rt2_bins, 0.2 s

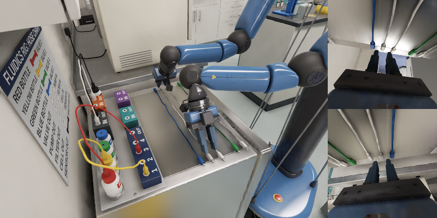R 559 -315 44, 1 -57 -82, 100 1 0, 23. L 558 121 45, 0 57 -82, -100 -1 0, 23. Base. Camera 799 458 517, -23 -75 -62, -94 35 -7

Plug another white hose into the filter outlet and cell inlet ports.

0 128 128 128 128 128 128 192 128 129 128 128 128 128 192 128 128 128
